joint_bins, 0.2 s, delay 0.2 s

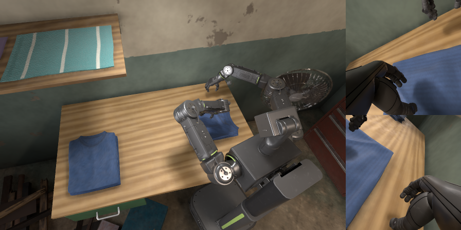R joints 93 36 -99 64 116 -58 -41, 634 -176 111, -5 -8 -100, 46 88 -9, 41, tips 13 12 104, 17 66 105, 4 66 105, -11 67 102, -24 69 92. L joints 113 7 -117 109 75 -76 122, 467 -23 111, -7 -3 -100, -94 -32 7, 42, tips 13 -12 104, 18 -67 105, 3 -67 105, -11 -67 102, -23 -69 92. Torso joints 678. Base. Camera -96 558 1202, 50 -29 -82, -47 -88 2

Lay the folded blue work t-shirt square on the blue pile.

128 127 128 127 128 128 127 132 128 128 128 128 128 128 128 128 128 128 128 128 128 128 128 132 121 122 121 139 130 134 133 128 128 128 128 128 128 128 128 128 128 128 128 128 128 128 128 128 128 128
